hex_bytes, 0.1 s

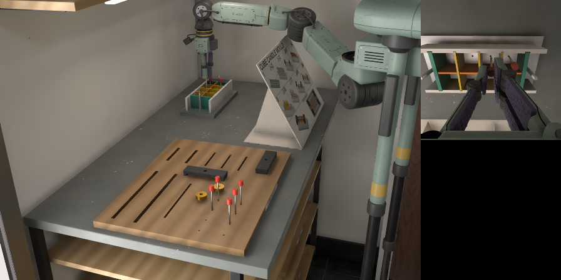R -36 574 1853, 0 100 0, 35 0 94, 9. Base. Camera 690, -1 42 91, 100 3 0

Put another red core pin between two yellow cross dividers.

8007FF81A7E67E1800FF3800800800
